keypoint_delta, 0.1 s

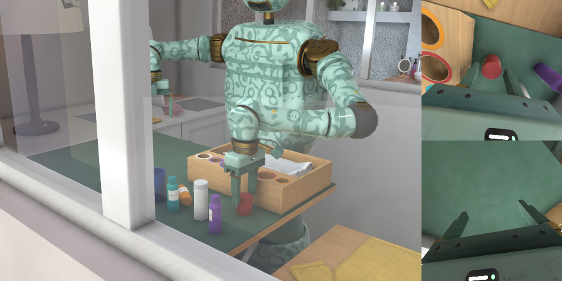R -197 367 1482, 0 100 0, 100 0 9, 110. L 90 467 1031, 0 100 1, -67 1 -74, 54. Base. Camera 517, 0 30 95, 100 -1 0

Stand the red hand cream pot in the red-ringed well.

R500500500504500500495500499 L500510500499501500500501499 B500500500
